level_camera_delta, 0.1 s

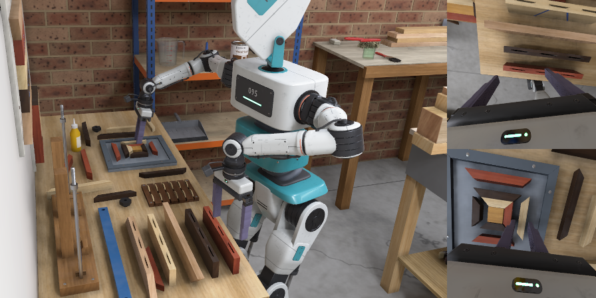R -335 921 2047, -17 98 -6, -34 0 94, 34. L 66 819 1246, 0 100 0, -57 0 82, 128. Base. Camera 957, 2 42 91, 100 -6 0

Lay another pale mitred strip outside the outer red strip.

R500494500500500500500 B500500500
